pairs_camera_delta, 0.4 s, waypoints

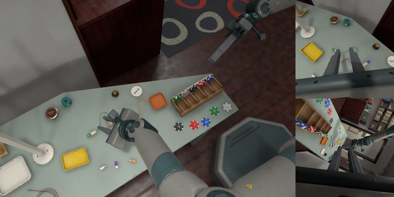R 248 -151 936, -67 74 -2, 1 -2 -100, 22. L -165 95 931, -59 -3 81, 42 -86 27, 30. Camera 1007, 0 -36 -93

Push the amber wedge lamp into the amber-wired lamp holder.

R: position x=+0 y=+0 z=+0 rotation rx=+0.0 ry=+0.0 rz=+0.1 | L: position x=+87 y=+6 z=+26 rotation rx=+1.2 ry=+7.5 rz=+29.1
